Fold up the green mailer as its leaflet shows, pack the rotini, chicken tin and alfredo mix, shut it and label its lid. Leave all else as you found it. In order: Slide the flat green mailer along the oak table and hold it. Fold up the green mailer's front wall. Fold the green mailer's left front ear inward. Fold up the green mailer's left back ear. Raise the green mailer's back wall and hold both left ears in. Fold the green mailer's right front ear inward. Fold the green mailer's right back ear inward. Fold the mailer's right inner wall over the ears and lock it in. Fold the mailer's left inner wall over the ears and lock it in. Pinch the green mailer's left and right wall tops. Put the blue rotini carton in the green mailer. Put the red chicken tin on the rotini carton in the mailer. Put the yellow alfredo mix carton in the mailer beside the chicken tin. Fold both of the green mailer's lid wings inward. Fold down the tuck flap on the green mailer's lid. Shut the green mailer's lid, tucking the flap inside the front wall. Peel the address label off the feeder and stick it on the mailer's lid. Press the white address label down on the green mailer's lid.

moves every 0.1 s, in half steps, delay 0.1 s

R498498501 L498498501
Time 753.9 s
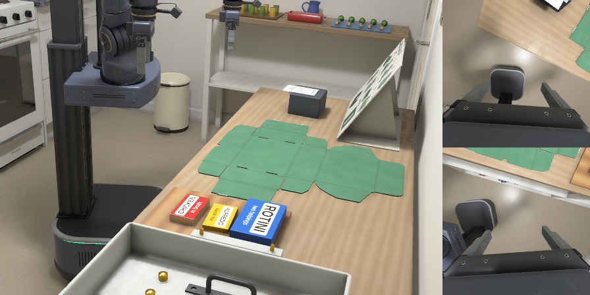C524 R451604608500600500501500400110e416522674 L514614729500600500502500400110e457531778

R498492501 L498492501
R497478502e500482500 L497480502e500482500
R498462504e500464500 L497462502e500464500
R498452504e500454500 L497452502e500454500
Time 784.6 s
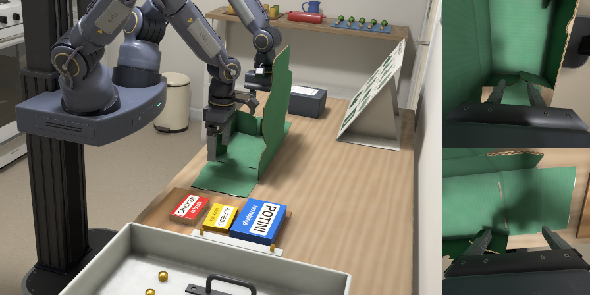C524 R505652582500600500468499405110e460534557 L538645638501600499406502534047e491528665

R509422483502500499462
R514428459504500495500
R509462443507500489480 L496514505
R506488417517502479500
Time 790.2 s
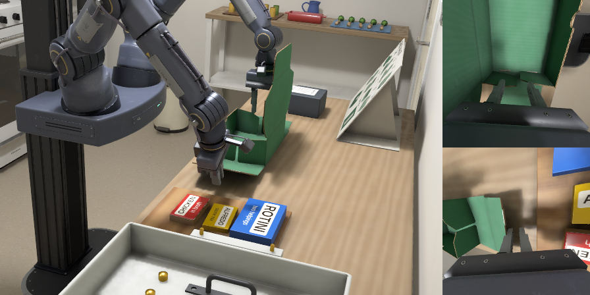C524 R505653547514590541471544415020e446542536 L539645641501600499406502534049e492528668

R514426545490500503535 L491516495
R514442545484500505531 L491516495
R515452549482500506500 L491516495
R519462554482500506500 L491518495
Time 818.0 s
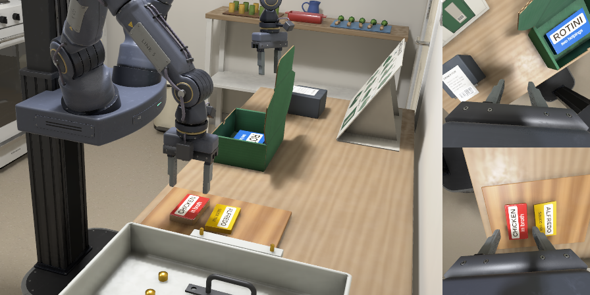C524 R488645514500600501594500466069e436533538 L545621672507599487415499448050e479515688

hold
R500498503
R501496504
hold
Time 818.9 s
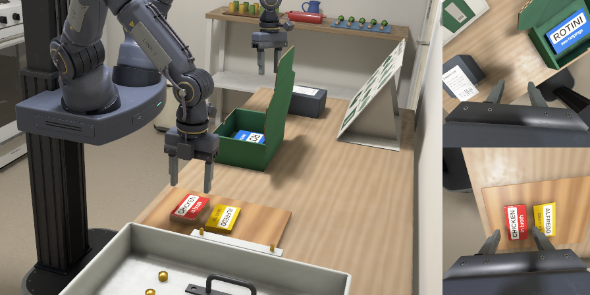C524 R489647514501600500594499466069e437534538 L545621672507599487415499448050e479515688

R500558500500500500485
R498530501
R498512501
hold
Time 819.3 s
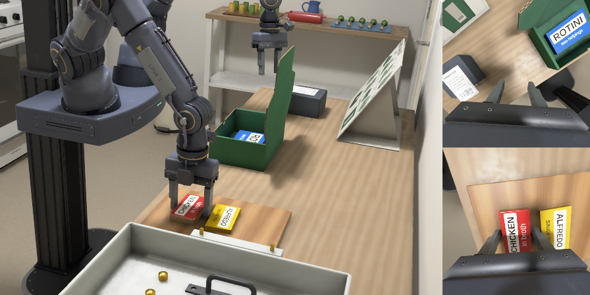C524 R489660514500600501594500466069e443541534 L545621672507599487415499448050e479515688

R498500501
hold
hold
R498472501
R499438506
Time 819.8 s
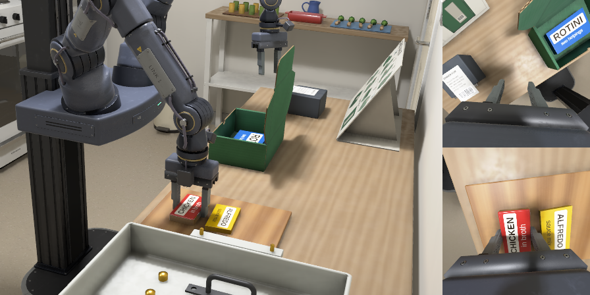C524 R489661514500600501594500466058e443541534 L545621672507599487415499448050e479515688

R507396522 L498498501
R513378543500502500500
R522400564500510500500
R528442582500524500500
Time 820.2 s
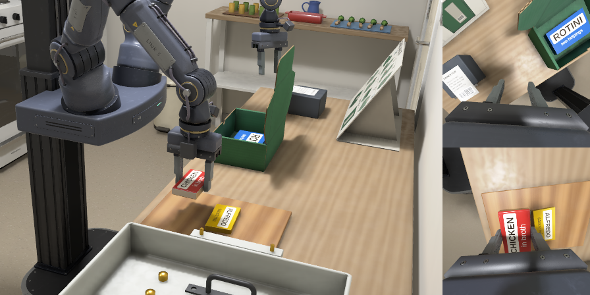C524 R491642518501600500594500466058e437531541 L545621671507599487415499448050e479515688

R540468603500550500500
R546478619500574500500
R548484627501586502500
R547490630501586502500
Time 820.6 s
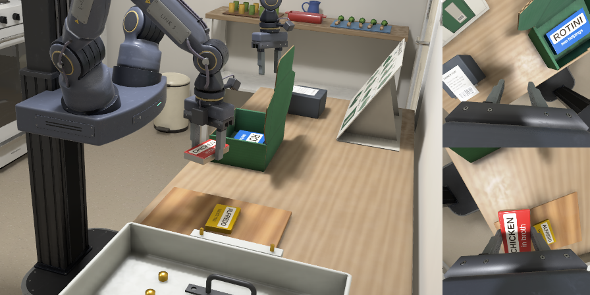C524 R499633539501600500577499437058e439524551 L545621672507599487415499448050e479515688

R547494630500578500500
R547496630502572499500
R545498627502568499500
R545500630502570499500
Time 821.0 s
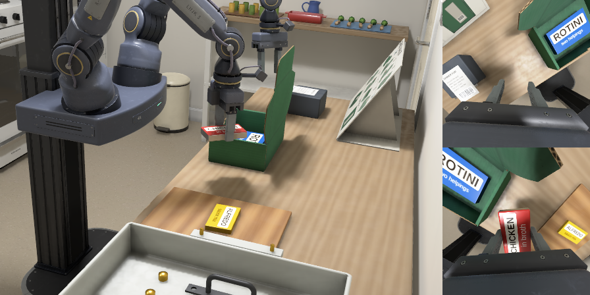C524 R509632566500600500531500405058e449522564 L545621672507599487415499448050e479515688

R546502631500566500500
R545502630500560500500
R544504625500548500500
R545506627502536499500
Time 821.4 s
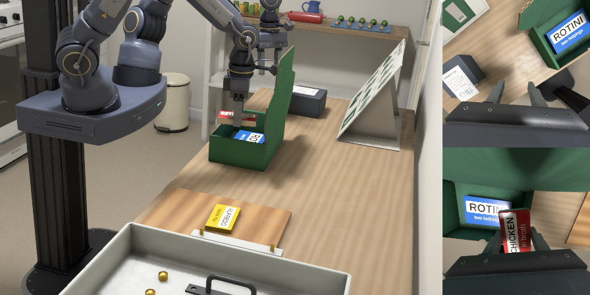C524 R518633593500600500485500401058e459524581 L545621672507599487415499448050e479515688

R547514623502518499500
R546520611502506499500
R528516569
R508506527
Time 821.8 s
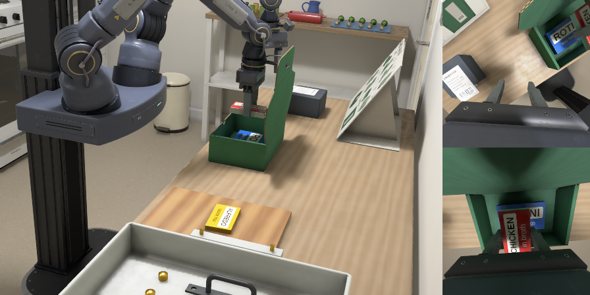C524 R528636619500600500469500405058e469530598 L545621672507599487415499448050e479515688

R498498501
hold
R498502497
R499530498
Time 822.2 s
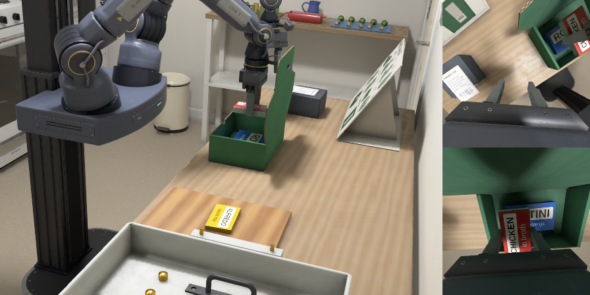C524 R529637622500600500469501405058e470532600 L545621672507599487415499448050e479515688

R499558498
R500568500500502500500
R500558500
R497544500
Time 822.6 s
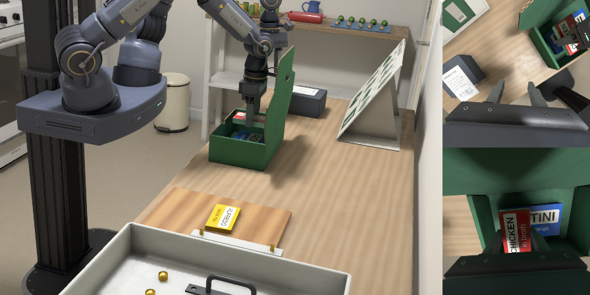C524 R530647622500600500468500405058e474537601 L545621672506599487415499448050e479515688

R497532500499500498518
R497518500
hold
hold
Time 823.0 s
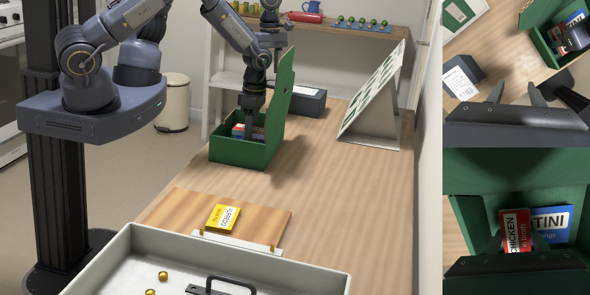C524 R530655623500600500468500405058e477541603 L545621672507599487415499448050e479515688

hold
hold
R499498498
R499490498
R496458498
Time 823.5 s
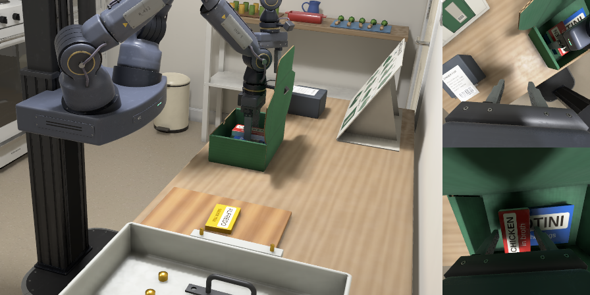C524 R530655622500600500468500405076e477541603 L545621672507599487415499448050e479515688

R494426495
R483410478500498500500
R472416454500494500497
R464442421500486500500
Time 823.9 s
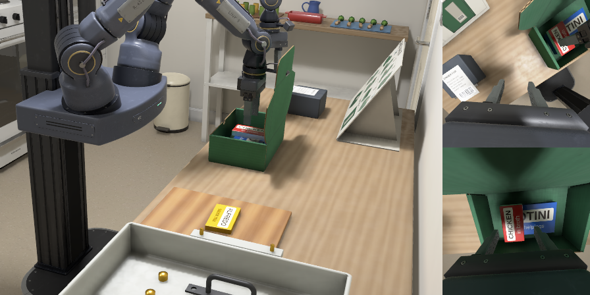C524 R528640619501600500469500405076e471533600 L545621672506599487415498448050e479515688

R459470395501474502500
R454486371501462502500
R447488354500452500500
R443490344499444498496
